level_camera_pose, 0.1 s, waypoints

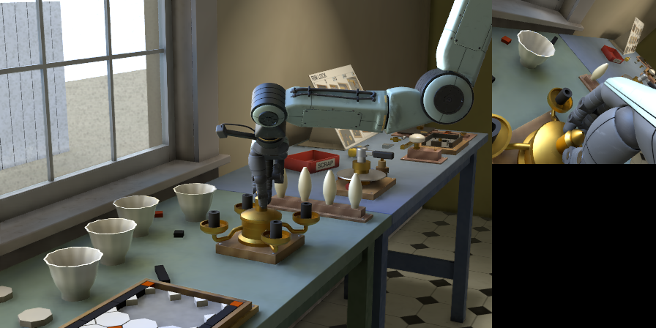R 33 458 1586, 0 100 0, 7 0 100, 15, tips 15 39 148, 30 73 149, 7 71 149, -14 51 67. Base. Camera 1377, 0 23 97, 100 0 0
R508614646500600500507500600015t500500500i500500500m500500500r500500500 B500500500

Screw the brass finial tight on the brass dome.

R508614646500600500535500594001t517534485i497481492m500487494r500499500
